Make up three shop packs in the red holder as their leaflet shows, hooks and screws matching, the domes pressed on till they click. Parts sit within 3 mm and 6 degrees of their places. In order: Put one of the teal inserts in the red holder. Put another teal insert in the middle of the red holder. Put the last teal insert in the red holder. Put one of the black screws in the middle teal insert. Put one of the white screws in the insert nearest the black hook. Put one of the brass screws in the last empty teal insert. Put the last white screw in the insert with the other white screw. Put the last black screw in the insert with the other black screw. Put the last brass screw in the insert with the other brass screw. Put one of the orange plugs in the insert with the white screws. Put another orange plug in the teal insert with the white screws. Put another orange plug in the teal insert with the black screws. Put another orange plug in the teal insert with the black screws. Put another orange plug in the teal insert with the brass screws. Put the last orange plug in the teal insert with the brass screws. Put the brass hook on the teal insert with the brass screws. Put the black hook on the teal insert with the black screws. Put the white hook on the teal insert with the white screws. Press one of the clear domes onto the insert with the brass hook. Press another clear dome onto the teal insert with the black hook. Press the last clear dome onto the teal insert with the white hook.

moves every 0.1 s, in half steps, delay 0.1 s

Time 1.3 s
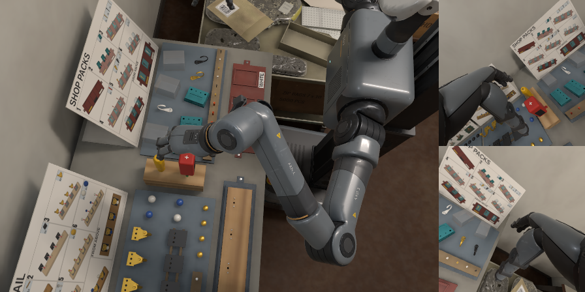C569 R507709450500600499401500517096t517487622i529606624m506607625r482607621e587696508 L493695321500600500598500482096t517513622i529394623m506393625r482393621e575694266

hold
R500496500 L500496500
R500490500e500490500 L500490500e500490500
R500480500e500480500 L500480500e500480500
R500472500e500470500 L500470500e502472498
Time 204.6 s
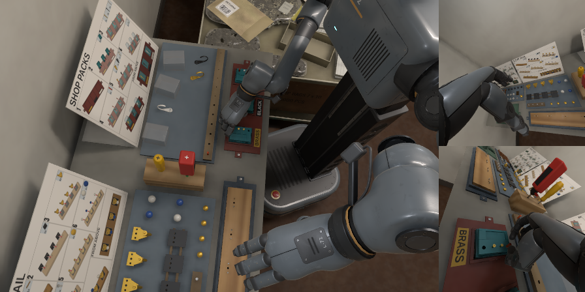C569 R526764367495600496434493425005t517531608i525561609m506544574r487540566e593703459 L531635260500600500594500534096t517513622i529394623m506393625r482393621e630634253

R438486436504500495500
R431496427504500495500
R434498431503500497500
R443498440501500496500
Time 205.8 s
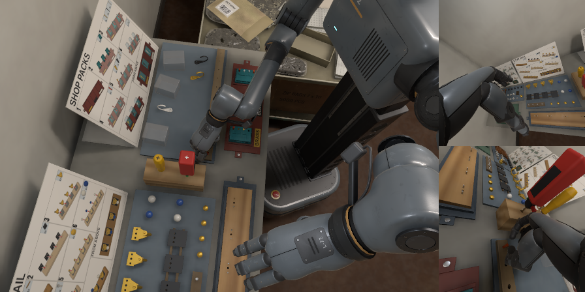C569 R505764345501600499434500425005t517531608i525562609m506544574r487540566e571708438 L531635260500600500594500534096t517513622i529394623m506393625r482393621e630634253

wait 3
R502508501
R503514499
R503516499
R501516498
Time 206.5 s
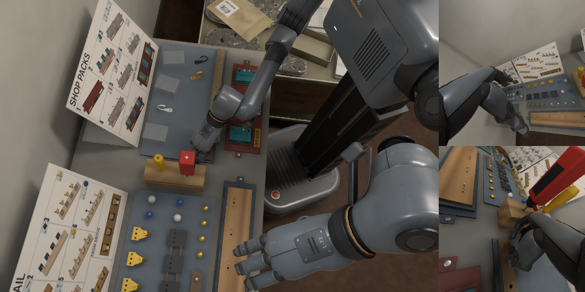C569 R506766345501600499434500425005t517531608i525562609m506544574r487540566e571708437 L531635260500600500594500534096t517513622i529394623m506393625r482393621e630634253

R501516498
R501512498
hold
hold
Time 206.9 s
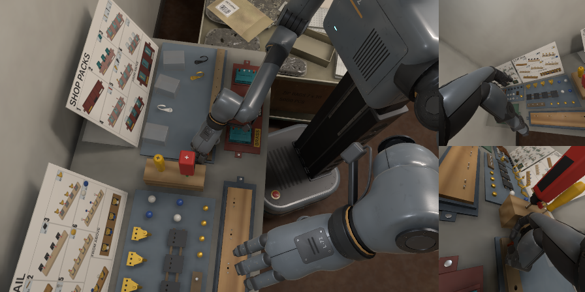C569 R506769344501600499434500425005t517531608i525562609m506544574r487540566e571708437 L531635259500600500594500534096t517513622i529394623m506393625r482393621e630634253

Rt500503500i500497500
R499500502t500505500i500495500
Ri500495500
Rt500503500i500495500
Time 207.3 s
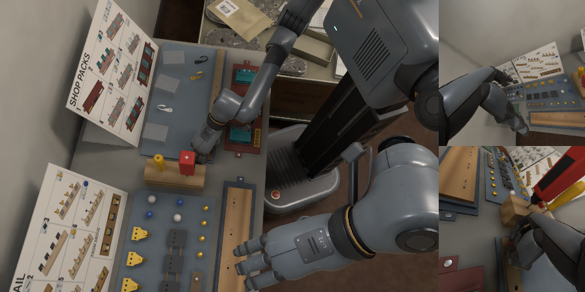C569 R506769344501600499434500425000t518535608i525558609m506544574r487540566e571708437 L531635260500600500594500534096t517513622i529394623m506393625r482393621e630634253

Rt500503500i500495500
Ri500495500
Rt500499499i500499499
Rt501501498i500498498m500500498r500500498
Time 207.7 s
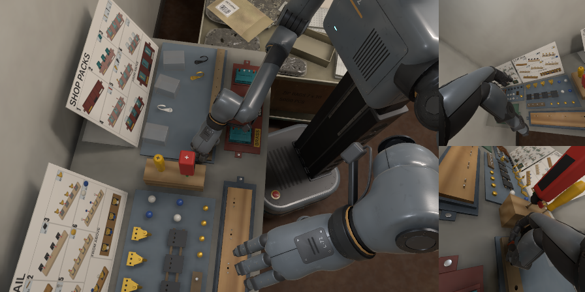C569 R506769344501600499434500425000t517536608i525554610m506544574r487540566e571708437 L531635259500600500594500534096t517513622i529394623m506393625r482393621e630634253

Rm500500497r500500497
Rt501504499i500497499m500500497
Rt500503499m500500497r500500497
Rm500500497r500500497
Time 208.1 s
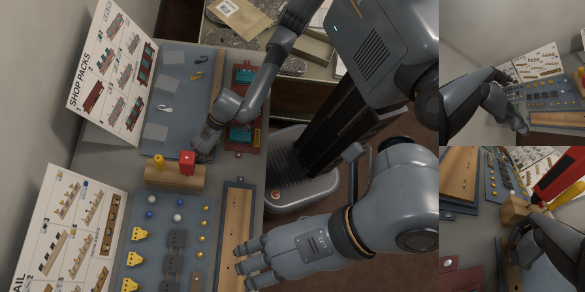C569 R506769344501600499434500425000t518536607i525554609m506544571r487540563e571708437 L531635259500600500594500534096t517513622i529394623m506393625r482393621e630634253

Rm500500497
R500498500m500500497r500501498
R500488500
R504476501
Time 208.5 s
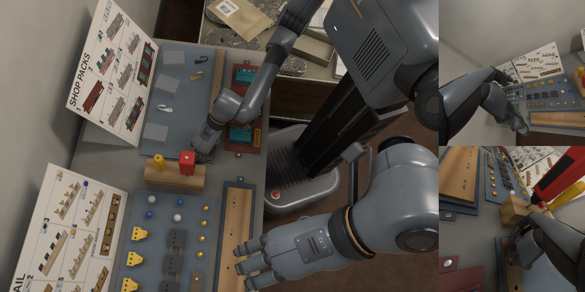C569 R506768344501600499434500425000t517536607i525554609m506544567r487541560e571708437 L531635259500600500594500534096t517513622i529394623m506393625r482393621e630634253

R521472512
R541472526497500501500
R566480542497500503500e554496554
R584488550497500503500
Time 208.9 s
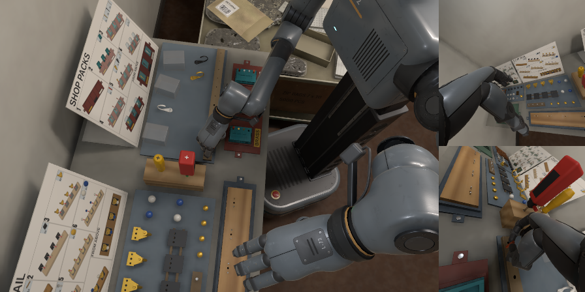C569 R514762350499600498434498425000t517536607i525553609m506544567r487541560e579708445 L531635259500600500594500534096t517513622i529394623m506393625r482393621e630634253

R590492555495500502500
R590492555495500502500
R586492551497500503500
R575496545497498501500
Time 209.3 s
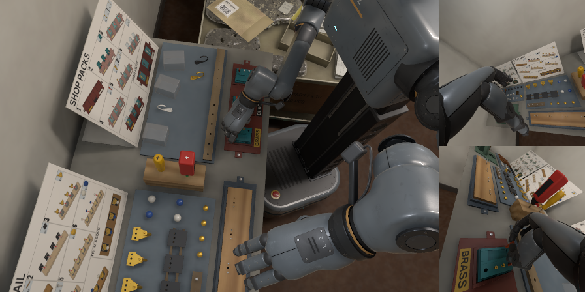C569 R533760362496600494434493425000t517536607i525553609m506544567r487541560e598703458 L531635260500600500594500534096t517513622i529394623m506393625r482393621e630634253

R552506532
R530516518498500499500
R512514507
R503510503
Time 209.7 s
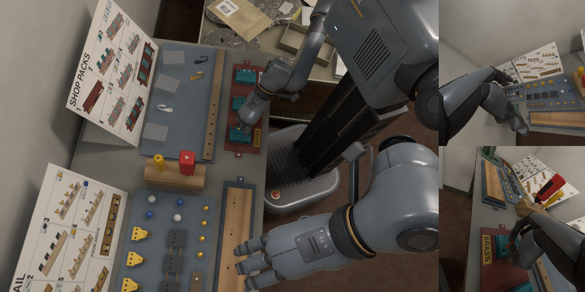C569 R541762366496600493434492425000t517536607i525553609m506544567r487541560e605699463 L531635260500600500594500534096t517513622i529394623m506393625r482393621e630634253

hold
hold
R500502500
hold
R500500500
